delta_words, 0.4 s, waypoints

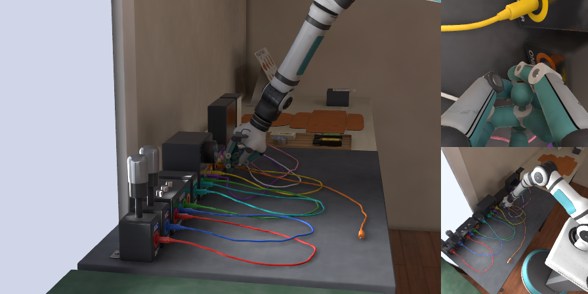R 30 485 1914, -50 86 9, -10 -16 98, 12, tips 0 16 122, 4 -5 144, 1 6 144, 16 -12 100, 23 8 77. Base. Camera 519, 0 21 98, 100 0 0

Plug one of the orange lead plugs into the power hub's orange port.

R left 4 up 1 tipaway 0 open 11t500512478i500503499m508488498r496495493l498499515 B500500500
